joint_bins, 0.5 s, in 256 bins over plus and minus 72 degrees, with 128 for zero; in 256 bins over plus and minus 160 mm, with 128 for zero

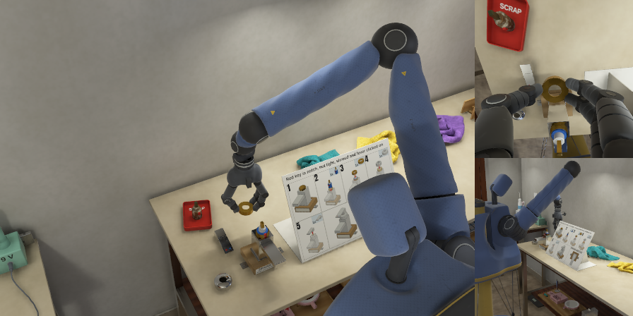R joints 138 17 -128 116 -52 32 -69, 652 -28 147, 0 0 -100, -28 -96 0, 39, tips 0 -31 176, 15 30 178, -15 31 178. Torso joints 524. Camera -303 623 1316, 64 -42 -64, -56 -83 -2

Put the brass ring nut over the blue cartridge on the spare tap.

138 130 133 137 129 135 49 42 128 128 128 128 128 128 128 128 128 128
